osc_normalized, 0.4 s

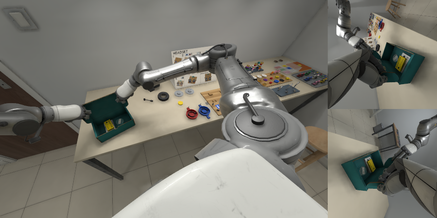R 640 -108 160, 54 12 -83, -23 97 -1, 0, tips 17 41 133, 25 54 134, 7 59 135, -11 47 60. L 634 110 160, 53 -14 -84, 23 97 -1, 0, tips 17 -40 133, 24 -54 133, 5 -55 135, -11 -44 61. Base. Camera 120 -42 625, 53 -37 -76, -56 -83 0

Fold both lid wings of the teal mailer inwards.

[-0.023, 0.081, -0.006, 0.012, -0.006, -0.384, 1.00, 0.000, 0.000, 0.000, 0.000, 0.000, 0.000, 0.000, 0.000, 0.000, 0.000, 0.000, 0.000, -0.008, -0.073, 0.007, -0.002, -0.013, 0.392, 1.00, 0.000, 0.000, 0.000, 0.000, 0.000, 0.000, 0.000, -0.007, 0.001, -0.003, -0.007, -0.004, 0.000, 0.000, 0.000]
